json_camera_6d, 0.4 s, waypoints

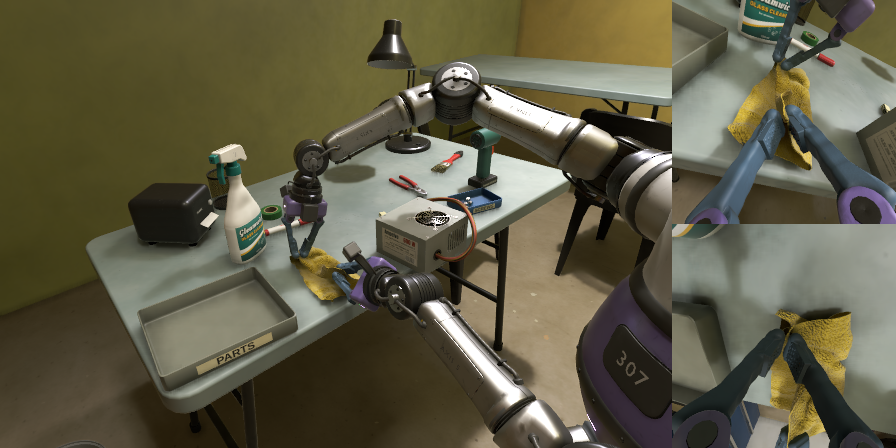R -81 60 955, -14 94 32, 93 1 36, 2. L 13 99 852, -52 -6 85, 48 -84 23, 2. Camera 548, -7 -87 -48
{"right": {"position": [-0.081, 0.060, 0.955], "rotation": [-0.330, -0.351, 0.876, 0.934, 0.014, 0.357], "gripper": 0.002}, "left": {"position": [0.013, 0.099, 0.852], "rotation": [-0.705, -0.533, -0.468, 0.484, -0.844, 0.233], "gripper": 0.002}}

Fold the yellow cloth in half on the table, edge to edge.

{"right": {"position": [-0.084, 0.080, 0.961], "rotation": [-0.332, -0.352, 0.875, 0.933, 0.010, 0.359], "gripper": 0.000}, "left": {"position": [0.003, 0.118, 0.854], "rotation": [-0.780, -0.383, -0.496, 0.328, -0.924, 0.197], "gripper": 0.000}}
